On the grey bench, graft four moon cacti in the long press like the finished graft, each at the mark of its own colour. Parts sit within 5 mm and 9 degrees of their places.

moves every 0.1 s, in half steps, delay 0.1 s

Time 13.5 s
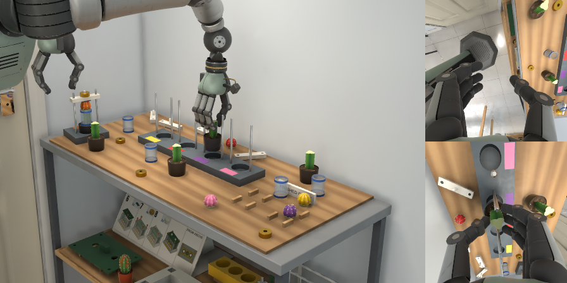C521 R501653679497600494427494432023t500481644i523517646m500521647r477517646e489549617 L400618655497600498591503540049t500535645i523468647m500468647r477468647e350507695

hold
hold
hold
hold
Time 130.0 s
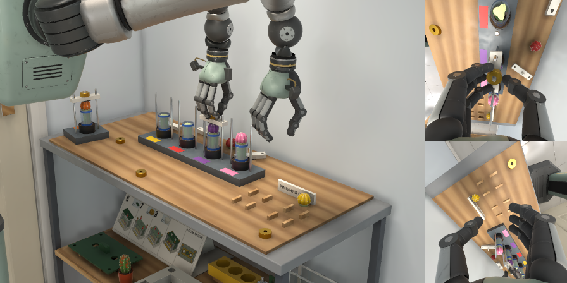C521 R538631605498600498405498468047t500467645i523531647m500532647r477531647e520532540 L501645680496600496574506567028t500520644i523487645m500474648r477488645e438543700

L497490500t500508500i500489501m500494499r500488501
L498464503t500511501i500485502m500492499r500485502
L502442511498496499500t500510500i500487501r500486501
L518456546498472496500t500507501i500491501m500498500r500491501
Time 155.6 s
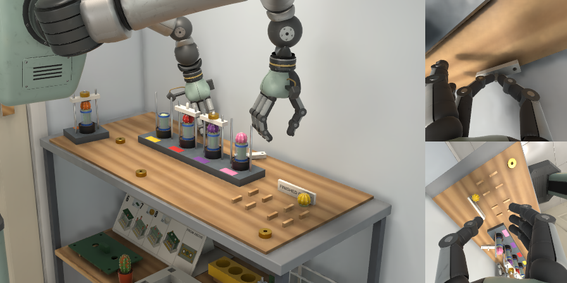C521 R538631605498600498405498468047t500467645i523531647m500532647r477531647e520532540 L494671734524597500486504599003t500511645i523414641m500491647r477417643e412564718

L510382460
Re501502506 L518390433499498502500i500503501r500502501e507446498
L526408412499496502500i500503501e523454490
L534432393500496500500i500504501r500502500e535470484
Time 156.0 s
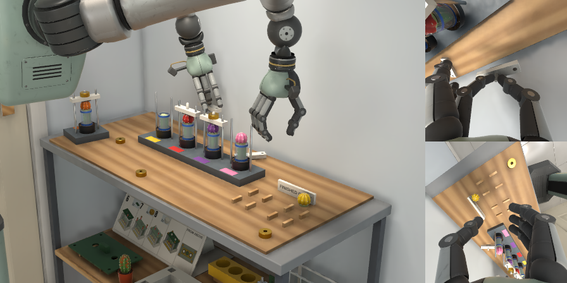C521 R538631605498600498405498468047t500467645i523531647m500532647r477531647e520532540 L497649726525597500484504599003t500511645i523418643m500491647r477421645e409553720

L535452381498496499500e544478478
L536464377497496500500e553486473
L537468375499496502500e565490464
L537472375500496500500e570492457
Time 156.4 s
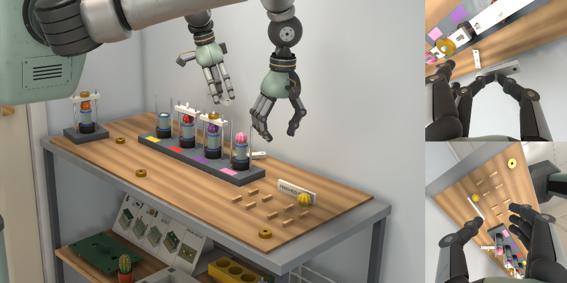C521 R538631605498600498405498468047t500467645i523531647m500532647r477531647e520532540 L505637702525597500481505598003t500511645i523422644m500491647r477423645e417547716

L538474373498496499500e572492451
L537476375e571490446
L534486383497498500500
L529502402
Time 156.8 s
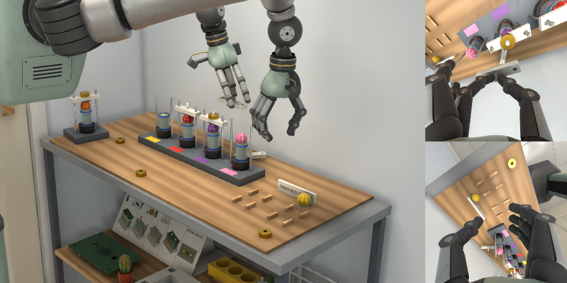C521 R538631605498600498405498468047t500467645i523531647m500532647r477531647e520532540 L513631675525597500478505597003t500511645i523422644m500491647r477423645e431544706

L518516433
L506522469
L499520494501500498500
hold
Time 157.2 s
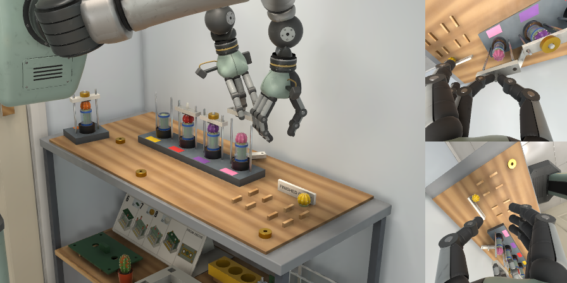C521 R538631605498600498405498468047t500467645i523531647m500532647r477531647e520532540 L518634659525597500477506597003t500511645i523422644m500491647r477423645e440546698

hold
hold
hold
L497500498
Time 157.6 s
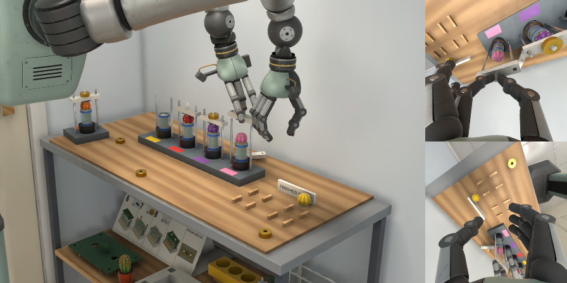C521 R538631605498600498405498468047t500467645i523531647m500532647r477531647e520532540 L518635660525597500477505597003t500511645i523422644m500491647r477423645e440547698

L495502496501498498500
L494504498502496497500
L496506499
L497508500
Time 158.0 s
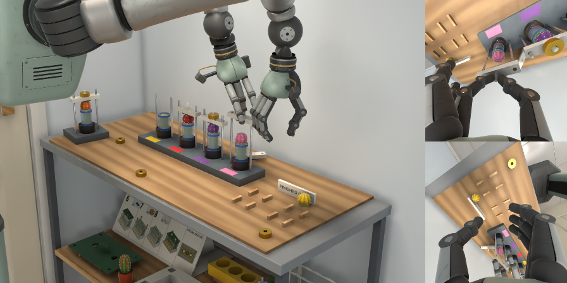C521 R538631605498600498405498468047t500467645i523531647m500532647r477531647e520532540 L518636659526597502476505597003t500511645i523422644m500491647r477423645e440548698

L497510500
L497510500
L497510500
L497512498
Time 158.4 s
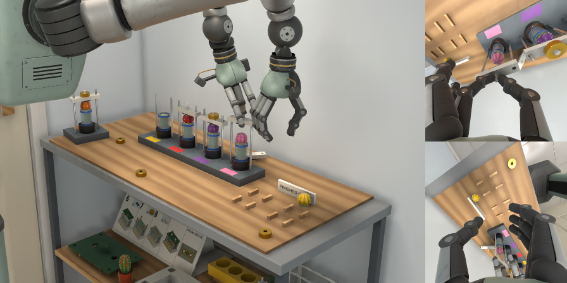C521 R538631605498600498405498468047t500467645i523531647m500532647r477531647e520532540 L518638659526596502476504597003t500512645i523422644m500491646r477423645e440549698

L500496497
L500492497
L498492499
hold
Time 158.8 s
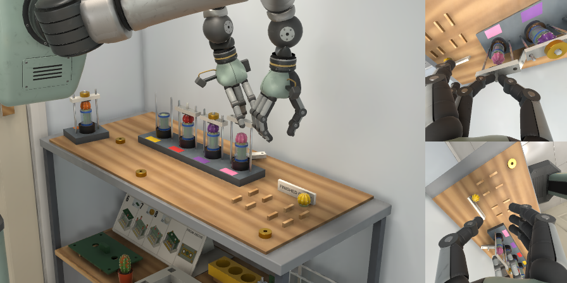C521 R538631605498600498405498468047t500467645i523531647m500532647r477531647e520532540 L518638659526596502476505597003t500512645i523422644m500491646r477423645e441549698

hold
hold
L497478500
L498460499
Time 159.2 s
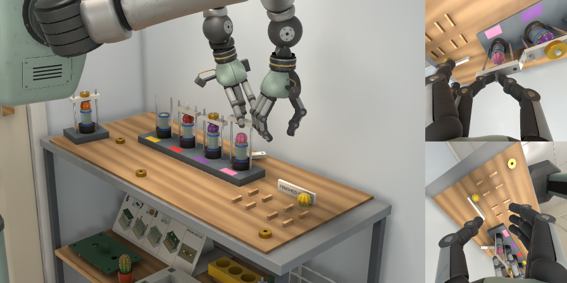C521 R538631605498600498405498468047t500467645i523531647m500532647r477531647e520532540 L518638659526596502476505597003t500512645i523422644m500491646r477423645e440549698

L497452498
L496458499
L497474500
L497490500
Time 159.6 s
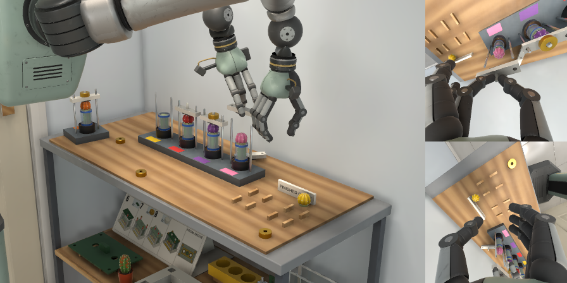C521 R538631605498600498405498468047t500467645i523531647m500532647r477531647e520532540 L518630659526596502476505597003t500512645i523422644m500491646r477423645e440545698

hold
hold
hold
hold
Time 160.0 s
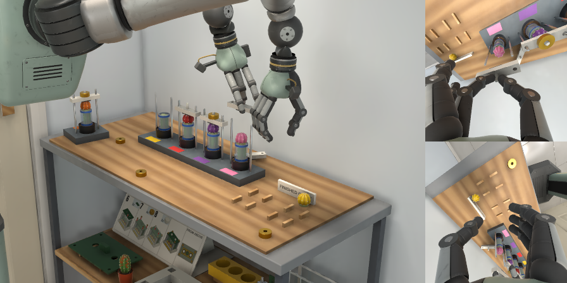C521 R538631605498600498405498468047t500467645i523531647m500532647r477531647e520532540 L518629659526596502476505597003t500512645i523422644m500491646r477423645e440544698

L494498501
hold
L496500502
hold
hold
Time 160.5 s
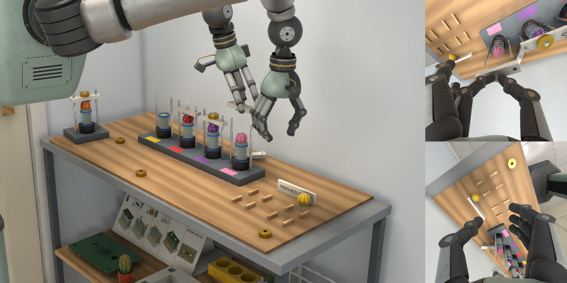C521 R538631605498600498405498468047t500467645i523531647m500532647r477531647e520532540 L517629659526596502476505597003t500512645i523422644m500491646r477423645e439544698

hold
L497506498
L497516498503502500500
L497520498
L498518499503502500500
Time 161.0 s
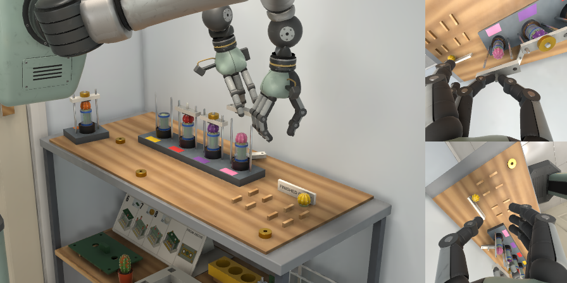C521 R538631605498600498405498468047t500467645i523531647m500532647r477531647e520532540 L517631659526596503477503597003t500512645i523422644m500491646r477423645e440545698

L498518499
L497516498
L496510499
hold
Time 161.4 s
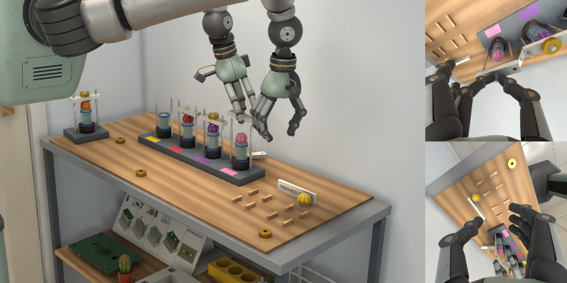C521 R538631605498600498405498468047t500467645i523531647m500532647r477531647e520532540 L517635659526596504477503597003t500512645i523422644m500491646r477423645e441547697

hold
hold
L498498499502500501500
L498502499
L498504499
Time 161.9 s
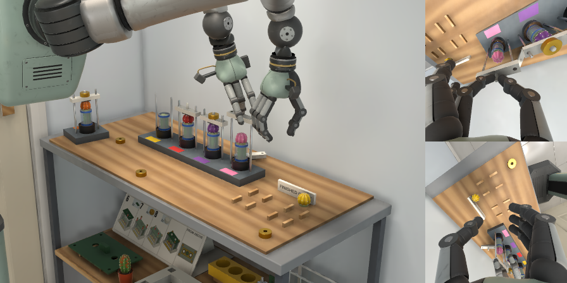C521 R538631605498600498405498468047t500467645i523531647m500532647r477531647e520532540 L518636659526597504477502597003t500512645i523422644m500491646r477423645e441548697

L497508500
L497510500
L496510499
L496508499
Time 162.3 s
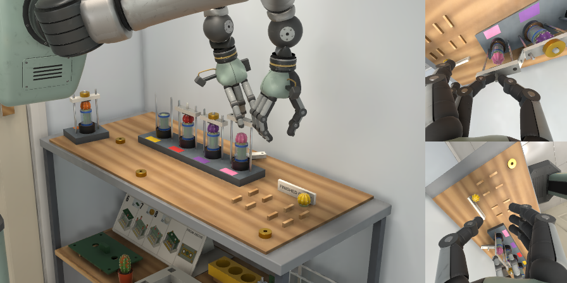C521 R538631605498600498405498468047t500467645i523531647m500532647r477531647e520532540 L518638659526597504477502597003t500512645i523422644m500491646r477423645e442549697

L497510500
L497510500
L497510500
L497508500
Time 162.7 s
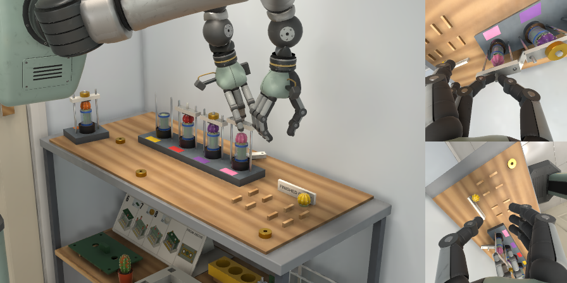C521 R538631605498600498405498468047t500467645i523531647m500532647r477531647e520532540 L517640659526597504477502597003t500512645i523422644m500491646r477423645e442550697

L497508500
L498510499
L498510499
L497510500
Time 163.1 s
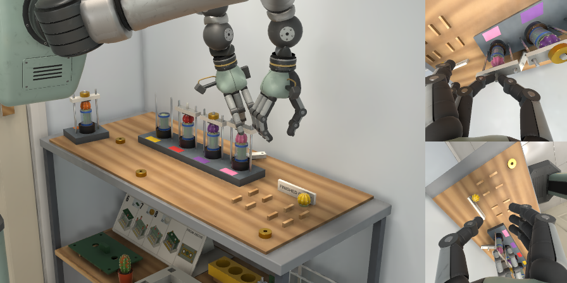C521 R538631605498600498405498468047t500467645i523531647m500532647r477531647e520532540 L518643659526597504477502597003t500512645i523422644m500491646r477423645e442552697

L496508502
L497504500
L497500500
hold
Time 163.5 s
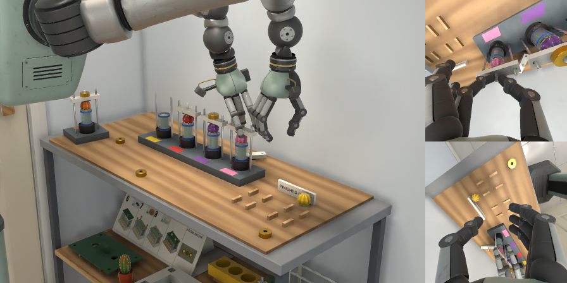C521 R538631605498600498405498468047t500467645i523531647m500532647r477531647e520532540 L518645659526597504477502597003t500512645i523422644m500491646r477423645e442553696

hold
R493516482500496500500t500501500i500498500m500498500r500498500 Lt500494498i500500501m500507497
R489536462500488500500t500502500i500499500m500499500r500499500 Lt500498499i500500501m500503499
R483556442500478500500t500505499i500497499m500498499r500498499 Lt500501500i500501500m500499500
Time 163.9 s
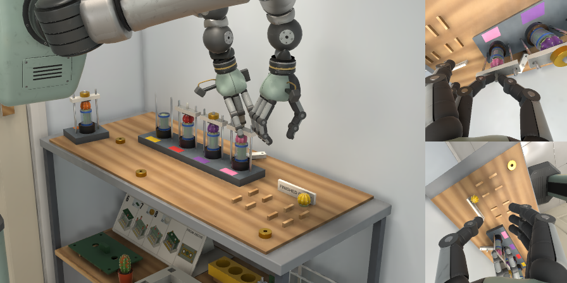C521 R537634602498600497406497465046t500467645i523531647m500531647r477531647e520533539 L517645659526597504477502597003t500512645i523421645m500491646r477423645e442553696

R479568429500470500500t500501500i500499500m500499500r500499500 Li500501500
R477578420500466500500t500501500 Lt500501500
R479580422500464500500 Lt500501500m500499500
R478584426500466500500e500556447 L497496500t500503500i500496498m500497500r500497499
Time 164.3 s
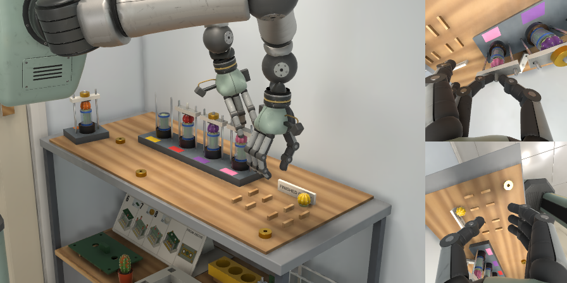C521 R533650587498600497417497445043t500469645i523529647m500530647r477529647e521539528 L518644659526597504477502597006t500514645i523423645m500490647r477423645e442553696

R479584434500472500500e498566453 L496492499t500506500i500490495m500493500r500490496
R485576451500484500500e497560468 L485476496t500505500i500484491m500494500r500484491e500484500
R492560471e498546486 L470458490499500502500t500503500i500484490m500496500r500484490e491472508
R496540489 L441452478498500506500i500486491r500487491e484466515
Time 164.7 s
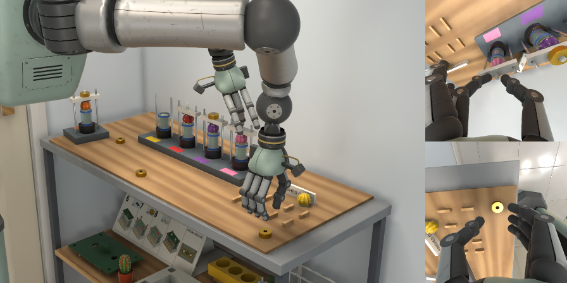C521 R530667574498600497427496431043t500469645i523529647m500530647r477529647e521551517 L516641658526597504477502597016t500518645i523411639m500484647r477411639e442551697

R496522499 L413458467497500510500r500490493e483454512
R496508502 L399464461496500515500i500494495r500494495e484434505
L394472458494500521500r500496497e488426496
L391476455493500522500i500498498e487442498
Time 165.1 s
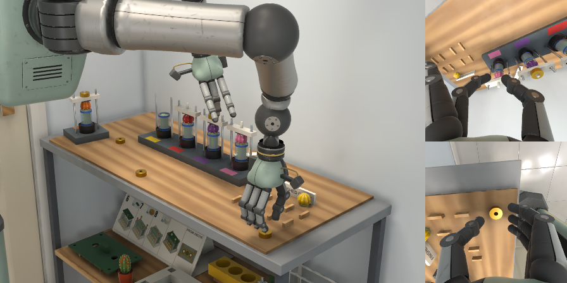C521 R530672574498600496427496432043t500469645i523529647m500530647r477529647e521555517 L498633650518598502477502597018t500519645i523400631m500483647r477399631e438540700

L393478456493500522500i500496497r500496497e487454498
L393484459493500520500r500497497e486464499
L399492461495500516500i500498498r500499499e490480503
L420506470e498498503
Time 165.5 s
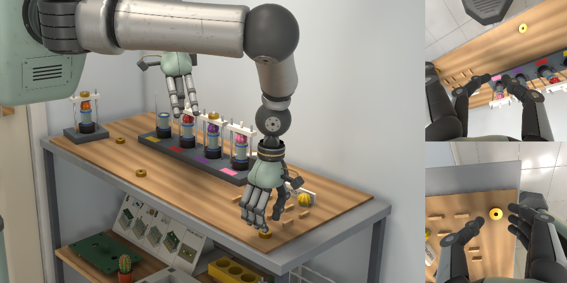C521 R530672573498600497427496432043t500469645i523529647m500530647r477529647e521555517 L475628641504600497477503597018t500519645i523398629m500483647r477398629e434529699

L446514479
L474510491499500502500
hold
L497500500
